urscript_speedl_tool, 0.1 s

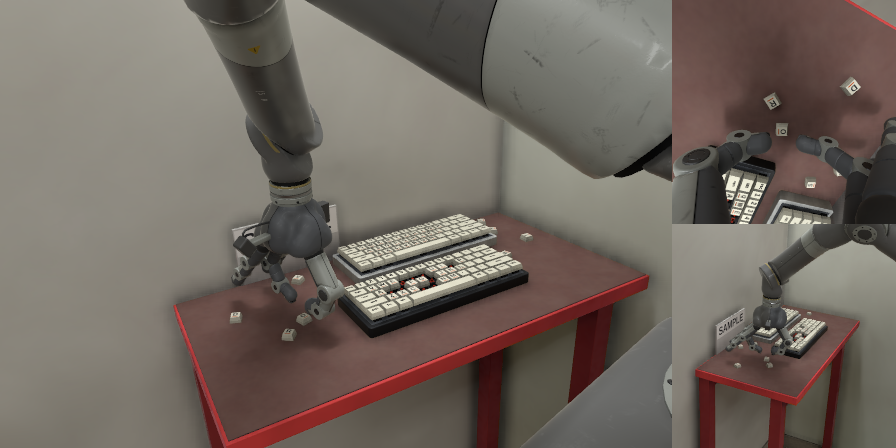R -85 413 689, -3 100 3, -70 -4 71, 29, tips 0 -27 158, 30 125 157, 0 25 160, -30 122 159. Camera 443, -3 38 92, 100 8 0

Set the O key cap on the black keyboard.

speedl(in_tool([0.000, 0.000, 0.000, 0.00, 0.00, 0.00]), a=5)
rq_move(207)
set_thumb([0.000, 0.000, 0.000])
set_index([0.000, 0.000, 0.000])
set_middle([0.000, 0.000, 0.000])
set_ring([0.000, 0.000, 0.000])
